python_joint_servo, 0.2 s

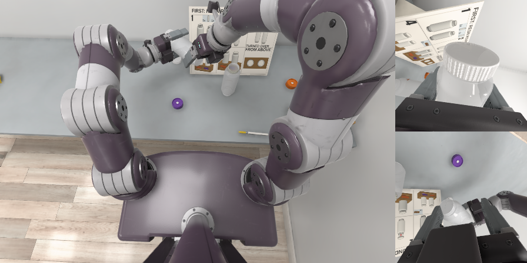R joints -19 16 -6 117 35 34 146, 442 17 315, 26 43 -87, -49 83 26, 78. L joints 10 38 38 73 -70 -77 -59, 607 75 248, 55 -83 -3, 5 -1 100, 70. Torso joints 778. Base. Head 2 68. Camera 0 3 769, 37 1 -93, 3 -100 0
right.servo_j([-0.329, 0.273, -0.099, 2.045, 0.606, 0.595, 2.551])
right.gripper.move(0.078)
left.servo_j([0.169, 0.663, 0.664, 1.278, -1.225, -1.335, -1.035])
left.gripper.move(0.070)
torso.move(0.778)
base.move(0.000, 0.000, 0.000)
head.move(0.035, 1.185)

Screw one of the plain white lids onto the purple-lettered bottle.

right.servo_j([-0.315, 0.316, -0.062, 2.035, 0.527, 0.578, 2.240])
left.servo_j([0.168, 0.801, 0.564, 1.211, -1.155, -1.402, -0.545])
left.gripper.move(0.061)
